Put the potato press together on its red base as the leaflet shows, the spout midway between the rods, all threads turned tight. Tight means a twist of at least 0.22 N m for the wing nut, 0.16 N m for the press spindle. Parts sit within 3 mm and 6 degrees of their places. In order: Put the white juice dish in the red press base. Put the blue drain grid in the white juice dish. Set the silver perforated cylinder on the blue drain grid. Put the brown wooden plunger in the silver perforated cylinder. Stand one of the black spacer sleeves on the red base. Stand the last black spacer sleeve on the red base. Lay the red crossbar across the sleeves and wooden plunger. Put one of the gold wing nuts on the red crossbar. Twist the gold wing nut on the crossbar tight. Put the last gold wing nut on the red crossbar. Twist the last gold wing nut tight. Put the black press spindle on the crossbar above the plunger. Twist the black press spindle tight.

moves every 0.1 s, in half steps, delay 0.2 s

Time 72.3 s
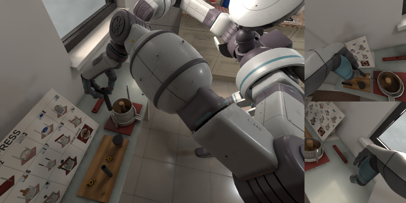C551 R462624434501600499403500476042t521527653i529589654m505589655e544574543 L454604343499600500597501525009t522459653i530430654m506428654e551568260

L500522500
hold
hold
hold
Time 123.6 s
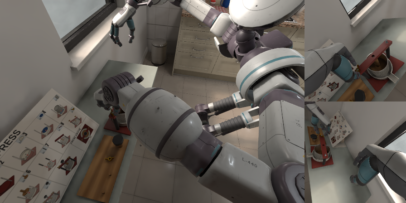C551 R463602434501600499413500451042t521527653i530589654m506589654e544574543 L454631342500600501584501446014t521466653i523418655m509446593e560577251

L498504453499472501500t501510500i499490500
L495536436500472500500
L494558424500472500500e530526479
L493570419500470500500e531532477
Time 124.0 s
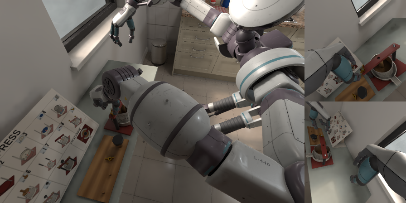C551 R463602435501600499413500451042t521527653i530589654m506589654e544574543 L453628335500600501592501462027t521475653i522408655m508446593e564577248

L494574418499468501500e527530481
L494572421499468501500e527532481
L495574422499470499500
L495578428499470499500
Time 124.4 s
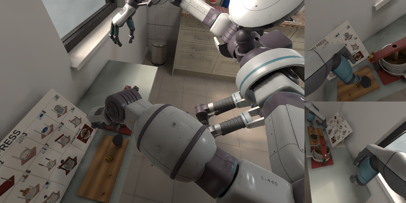C551 R463602434501600499413500450042t521527653i530589654m506589654e544574543 L452643318500600502599501483031t522478653i522406655m508446593e571584244

L494580438499472501500
L497574458499476501500
L498556476499480501500
L500538492499486501500
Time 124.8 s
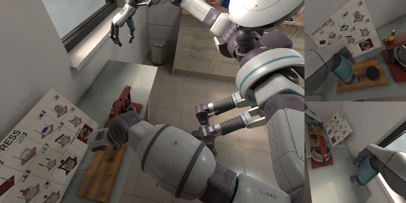C551 R463602434501600499413500451042t521527653i530589654m506589654e544574543 L451659304500600502600500504031t522478653i522406655m508446593e573588242

L500524497499492501500
L500514500
hold
L500502500
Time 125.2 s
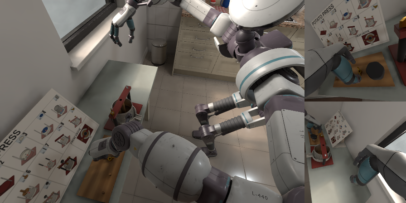C551 R463602434501600499413500451042t521527653i530589654m506589654e544574543 L451667302500600501599500513031t522478653i522406655m508446593e572589243

hold
hold
L500514500
L499528499500498497500e497512503
L500530497
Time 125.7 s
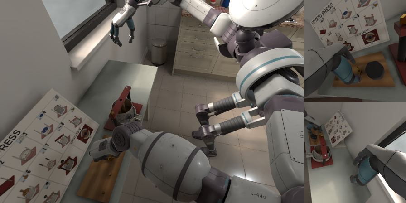C551 R463602434501600499413500450042t521527653i530589654m506589654e544574543 L451667302499600501599500513031t522478653i522406655m508446593e571589243

L499522499500500500500
L500514500
L501508501
hold
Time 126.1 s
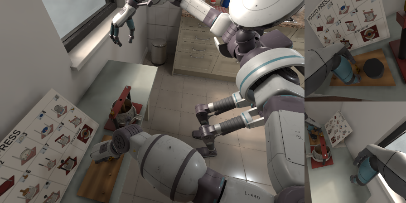C551 R462602434501600499413500450042t521527653i530589654m506589654e544573543 L451673301501600501599499514031t522478653i522406655m508446593e570591243

hold
Lt500496500i500503500
Lt500493500i501506500
L500500500
Lt500495500i501506500
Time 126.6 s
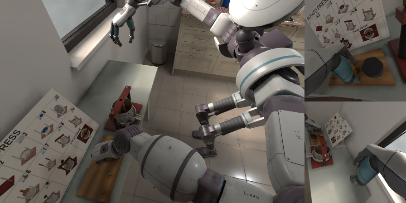C551 R463602434501600499413500450042t521527653i530589654m506589654e544573543 L451674302500600501599500514029t522476654i522407655m508446593e570592243

Lt500496500i500506500
Lt500496500i500506500
Lt500496499i500504499m500500499
Lt500489497i501511497m500500497
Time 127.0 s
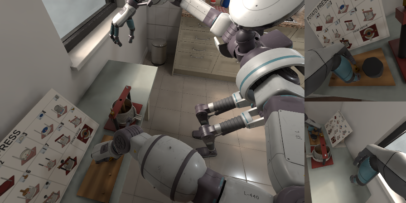C551 R463602434501600499413500450042t521527653i530589654m506589654e544573543 L451674302500600501599500514021t522471654i523413655m508446593e570592243

Lt501482495i502517495m500501496
Lt502481495i503518495m500500496
L500498500t502481495i503518495m500500496
L500482500m500500496
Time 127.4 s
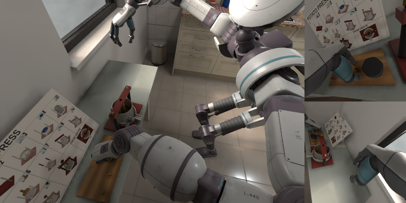C551 R463602434501600499413500450042t521527653i530589654m506589654e544573543 L451674302500600501599500514018t521469653i523415655m508446590e570592243

L500462500m500500496
L500436500m500500496
L500418500
L499416501m500500496
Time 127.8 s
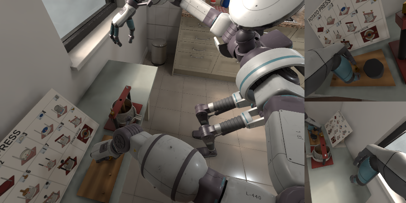C551 R463602434501600499413500450042t521527653i530589654m506589654e544573543 L451669301500600501599500514018t521469653i523415654m509446585e572589243

L499426501e507484499
L499446499e503492500
L499466499m500499498
L499482499
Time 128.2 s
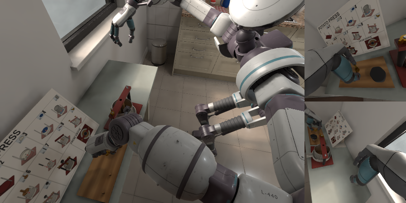C551 R463602434501600499413500451042t521527653i530589654m506589654e544574543 L451652302500600501599500514018t521469653i523415654m509446581e573586242

L500494500
hold
hold
L500478500
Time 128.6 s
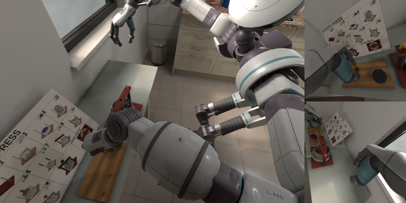C551 R463602434501600499413500450042t521527653i530589654m506589654e544574543 L451649302500600501599500514019t521469653i523415654m509445579e573585242

L501452501
L501428507500504500500
L503422520500508500500
L506432545500510500500e490480507
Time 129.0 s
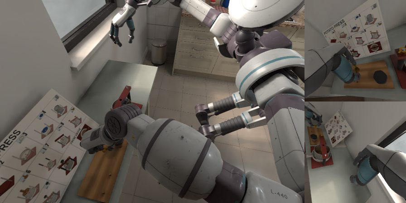C551 R463602434501600499413500450042t521527653i530589654m506589654e544574543 L451640302500600501599500512019t521469653i523415654m509445579e574583242

L513450572500512500500e479482513
L517470593499516499500e469484517
L517480605500516500500
L517486607501516499500
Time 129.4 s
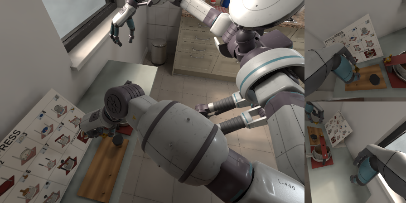C551 R463602434501600499413500450042t521527653i530589654m506589654e544573543 L453629316500600501600500503019t521469653i523415654m509445579e570579245

L519486609501518499500
L522484609500518500500
L522484609500516500500e456476533
L520484607501516499500e454480536
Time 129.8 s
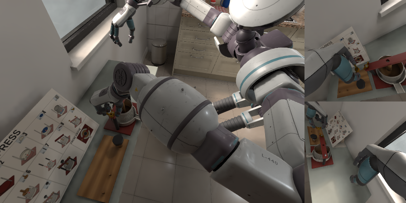C551 R463602434501600499413500450042t521527653i530589654m506589654e544573543 L457626338500600500600500491019t521469653i523415654m509445579e562573251

L519486606501518499500e452478540
L519484609503518500500e454476541
L520484610501516501500e451474547
L520488607500516500500e449474551
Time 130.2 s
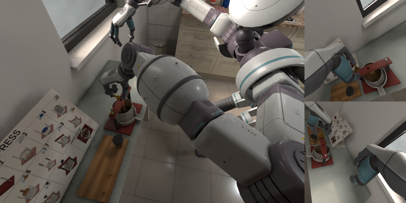C551 R463602434501600499413500450042t521527653i530589654m506589654e544574543 L462623361501600501598500479019t521469653i523415654m509445579e551568259

L519494600500516500500e452478551
L515512582501514499500e461492540
L512530559503512500500
L506542531503510500500
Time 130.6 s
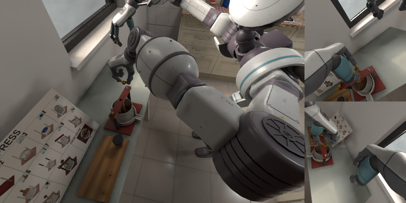C551 R463602435501600499413500451042t521527653i530589654m506589654e544574543 L466622382501600500595499468019t521469653i523415654m509445579e541563270

L501542513
L500532503500502500500
L501520501
hold
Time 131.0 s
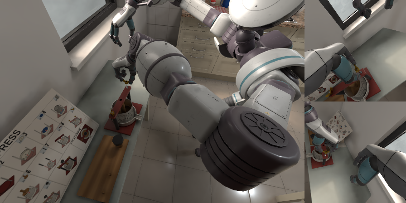C551 R463602434501600499413500450042t521527653i530589654m506589654e544574543 L466630386501600501593500464019t521469653i523415654m509445579e538566272

L501502499
hold
hold
Lt503481496m500499499
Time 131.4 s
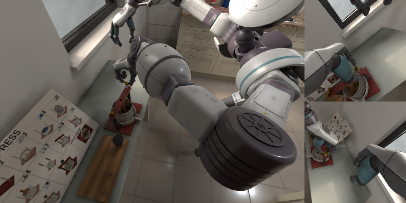C551 R463602434501600499413500450042t521527653i530589654m506589654e544574543 L466631387501600501593500464019t521469653i523415654m509445579e538566272

hold
hold
L499506499501500501500
L499510499
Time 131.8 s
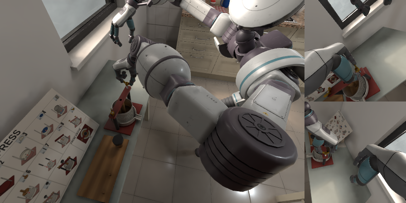C551 R463602434501600499413500451042t521527653i530589654m506589654e544574543 L466631387501600501593500464019t522469653i523415654m509444578e538566272

L500514497
L500512500
L500512500e497514497
L501512501e497514497
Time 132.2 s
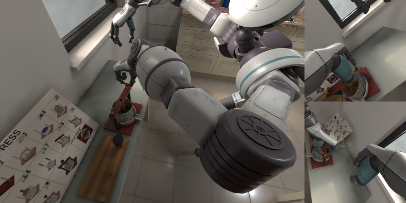C551 R463602434501600499413500450042t521527653i530589654m506589654e544574543 L466634386500600501593500464019t522469653i523415654m509444578e538567271

L500512500e499506499
L500510500e499500501
Le499502501
hold
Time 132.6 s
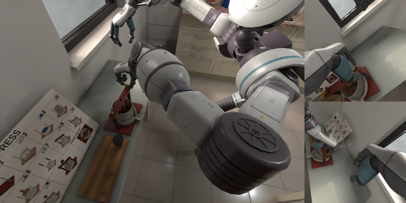C551 R463602434501600499413500450042t521527653i530589654m506589654e544574543 L466636386500600501593500464019t522469653i523415654m509444578e538569271

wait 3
Lt501490498i501509498
Lt500501500i500501500
Li500499500
Lt500501500
L500502500i500499500
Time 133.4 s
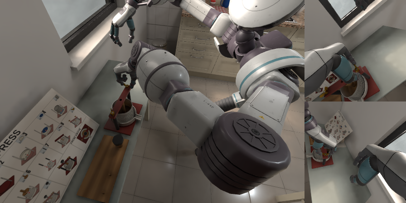C551 R463602434501600499413500451042t521527653i530589654m506589654e544574543 L466636386500600501593500464022t522471653i523413655m509444578e538569271

L500502500t500501500
Lt500505500i499495500m500500501
Lt500507500i499494500m500501506
Lt500505500i499495500m500500507
Lt500502500i500499500m500500507
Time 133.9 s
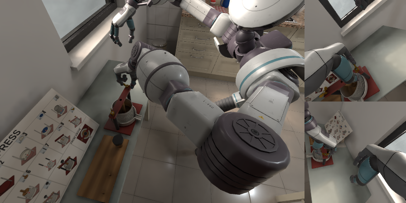C551 R463602434501600499413500450042t521527653i530589654m506589654e544574543 L466636386500600501593500464026t522474653i522410655m508444579e538569271

L499498493m500500507
L498494482t500499500m500501506
L503494475m500501506
L514496474
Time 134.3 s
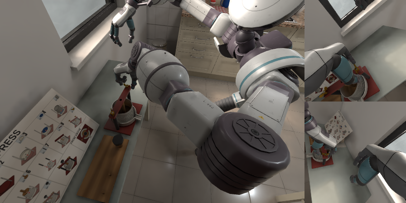C551 R463602434501600499413500450042t521527653i530589654m506589654e544574543 L466636385500600501593500464031t522477653i522407655m509445588e539569270

L517498491
L510498521
L513500541499496499500
L529502545e477490526
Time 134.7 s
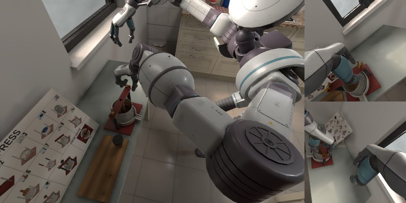C551 R463602434501600499413500450042t521527653i530589654m506589654e544574543 L469635382500600502593501464029t522476653i522407655m509446593e541569268

L548500525500496500500e494496509
L561500495500494500500e517500480
L548500463500494500500i500503500
L517500441500494500500
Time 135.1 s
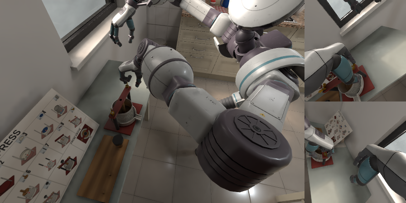C551 R462602435501600499413500451042t521527653i530589654m506589654e544573543 L475635389500600501594500467030t522476653i521405655m509446593e539567270

L479502445i500505500
L446502466500494497500
L438502503499494499500e473502524
L449502540500494500500i499498500
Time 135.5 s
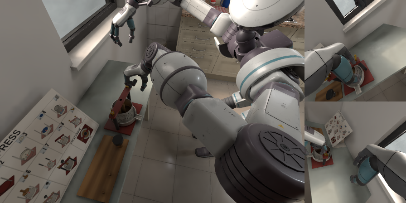C551 R463602434501600499413500450042t521527653i530589654m506589654e544574543 L477635379500600501595501470028t522476653i522410655m509446593e545569264

L483504562500494500500i499496500
L522500561499494501500i499496500
L551498537499494501500i499497500
L564498501501494501500e513498487
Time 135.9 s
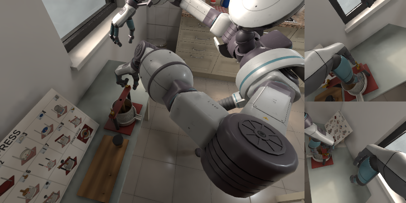C551 R462602434501600499413500450042t521527653i530589654m506589654e544574543 L469636387501600501597499475028t522476653i522409655m509445593e536566273

L551500466i500501499e532512462
L521502442500496500500i500503499e539516455
L483502444499494499500i500504499
L449502463499494499500
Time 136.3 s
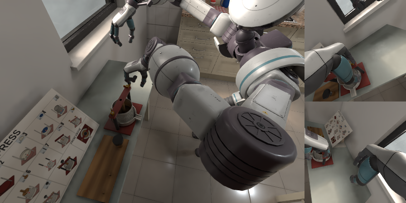C551 R463602435501600499413500451042t521527653i530589654m506589654e544574543 L480636386500600501598501478030t522476653i522405655m509445593e541567268

L438502500499494499500
L448502538500494500500i499498501
L480502559500494500500e454490553
L519500561500494500500i499497501e462492547
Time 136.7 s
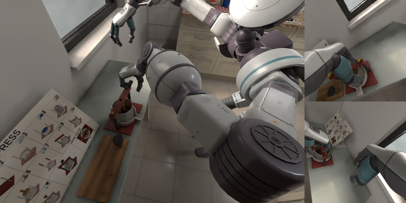C551 R463602434501600499413500450042t521527653i530589654m506589654e544574543 L471636381501600501598500482028t522476653i522410654m509445593e539567271

L548500539499494501500
L564498504500494503500
L552498470501496501500i500503500
L524500442501496499500e539512455
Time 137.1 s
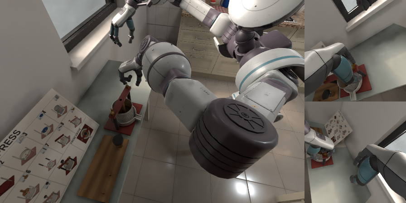C551 R462602435501600499413500450042t521527653i530589654m506589654e544574543 L475636391500600500599500487031t522476653i521404655m509445593e535564276

L486502441500494497500i500505499e531516460
L450502459499494499500i499503499e508514486
L438502497499494499500
L446504537500494500500
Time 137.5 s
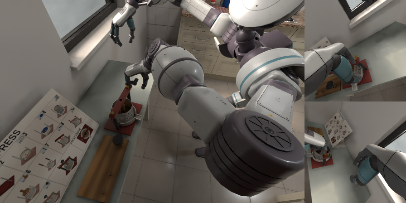C551 R463602434501600499413500450042t521527653i530589654m506589654e544574543 L478636381500600501600500490028t522476653i522410654m509446593e541567269

L476502558500494500500i499497500
L514500562499494501500i499497500
L547498541499494501500i499498500e480488528
L565500508500494500500i499500500
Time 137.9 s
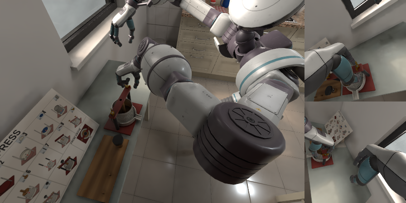C551 R462602434501600499413500451042t521527653i530589654m506589654e544574543 L469636388501600501600499495029t522476653i522408654m509445593e533564279

L554500471500494500500
L525500443500496500500i500503500
L487502442500496500500i500504500
L452502458501494499500e513514482
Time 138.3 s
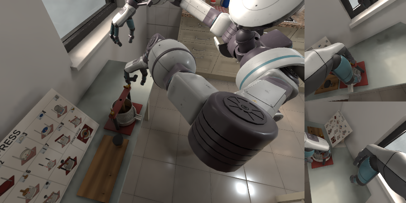C551 R463602435501600499413500451042t521527653i530589654m506589654e544573543 L480636388500600501600500499030t522476653i521405655m509445593e536564275

L439502490500494500500i499500500e487510510
L446502523500494500500e470500533
L468502541i499497500e465494544
L490500544500496500500e470492538
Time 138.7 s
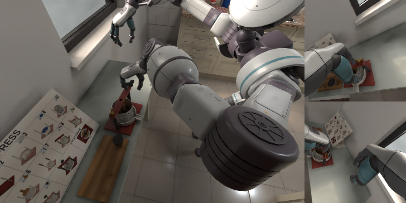C551 R463602434501600499413500450042t521527653i530589654m506589654e544574543 L472636382500600501600500502028t522476653i522411654m509446593e535565275

L506498534i499498500e479494530
L510498521i499500500
L506498503500500500500t500496500i500501500
L497498483t500495500i500501500
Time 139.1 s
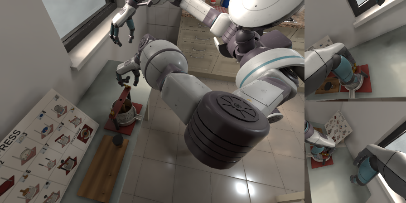C551 R463602434501600499413500450042t521527653i530589654m506589654e544573543 L469636389501600501600499505030t522476653i521405655m509445593e531564281

L487500476t499492500
L480502483t499491500
L483504494t500500499i501503500
L490504501t501496499i501510499m500500498
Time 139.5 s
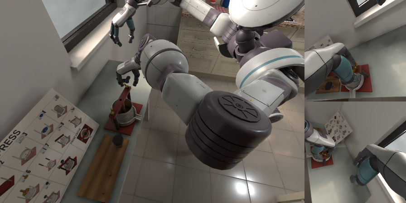C551 R463602434501600499413500451042t521527653i530589654m506589654e544574543 L468636387501600501600499505024t521470653i521405655m509445593e532564279

Lt501500500i500504500m500500501
L500500500t500499501i500504500m500500501
Lt500499501i501504501m500500501
Lt500497500i501509500
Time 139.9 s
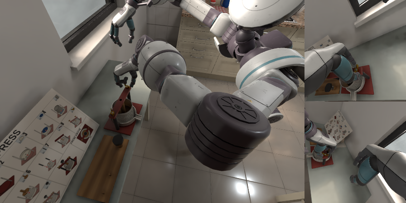C551 R463602434501600499413500451042t521527653i530589654m506589654e544574543 L466637387501600501600499505018t522467653i522411655m509446592e532564280

Lt500496500i501506500
Li501506500
Lt500495499i501506499m500500499
L500500500500506500500t500499500i500503500m499500500
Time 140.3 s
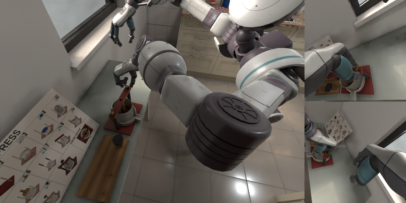C551 R463602434501600499413500450042t521527653i530589654m506589654e544574543 L466637386501600501600499505012t522464653i523418655m509446593e532564280

L501500499499518501500t500494498i500507498m500500499
L501500499499526501500t499501500i499499500m500500501
L501498499500528500500e514514477
L501498499501528499500t499503501
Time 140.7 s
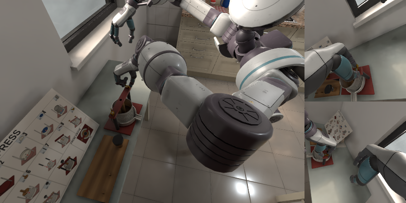C551 R463602434501600499413500450042t521527653i530589654m506589654e544574543 L466637386500600500600500496006t522461652i524423654m508446592e533565277

L500500497500530500500i500499501
L500500497500540500500
L500500500500558500500
L499502499501570499500t498500500
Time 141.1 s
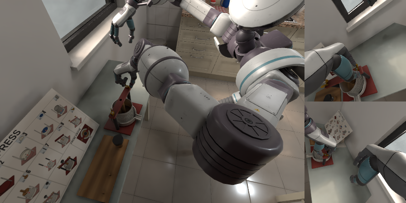C551 R463602434501600499413500450042t521527653i530589654m506589654e544574543 L466637386500600500597500475010t523463653i523420655m508446593e537567273

L497502497501572499500t498500500i500501499
L499502499501570499500t497500500i500502499
L499502499501568499500t497499500e499534490
L497502500501568499500t496499500
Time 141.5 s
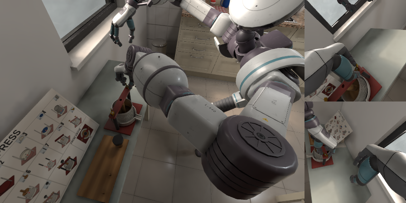C551 R463602434501600499413500450042t521527653i530589654m506589654e544574543 L466636386499600500574500432011t523464654i523419655m508446593e540571268

L497502500500570497500i501504499e477548509
L499500501500572497500t495498499
L499502501500574497500i501505499
L499502501500566497500t494497499
